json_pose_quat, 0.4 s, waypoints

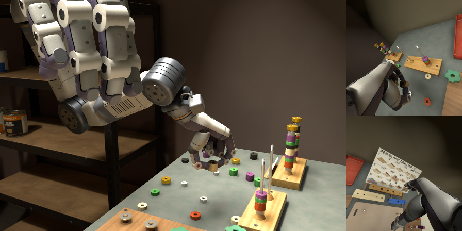R 633 53 356, 0 0 -100, 100 0 0, 96, tips 15 -12 123, 21 106 124, 4 106 125, -13 107 122, -28 104 102. L 456 438 97, 0 0 -100, -33 -94 0, 8, tips 18 -30 106, 18 -63 108, 7 -45 63, -10 -42 56, -22 -42 51. Camera 870 -72 387, -70 67 -25, 69 72 0
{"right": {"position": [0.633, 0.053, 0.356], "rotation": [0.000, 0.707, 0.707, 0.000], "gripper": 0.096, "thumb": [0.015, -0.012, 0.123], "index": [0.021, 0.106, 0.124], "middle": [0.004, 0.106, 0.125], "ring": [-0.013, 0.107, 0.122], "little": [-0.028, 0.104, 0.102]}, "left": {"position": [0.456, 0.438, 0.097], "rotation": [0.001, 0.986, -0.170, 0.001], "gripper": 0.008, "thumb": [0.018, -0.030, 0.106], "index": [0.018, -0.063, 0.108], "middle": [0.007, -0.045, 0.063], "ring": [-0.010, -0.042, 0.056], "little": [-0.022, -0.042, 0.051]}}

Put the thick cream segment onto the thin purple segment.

{"left": {"position": [0.542, 0.454, 0.151], "rotation": [0.002, 0.984, -0.178, 0.000], "gripper": 0.000, "thumb": [0.017, -0.033, 0.105], "index": [0.019, -0.056, 0.105], "ring": [-0.010, -0.044, 0.056], "little": [-0.021, -0.042, 0.051]}}
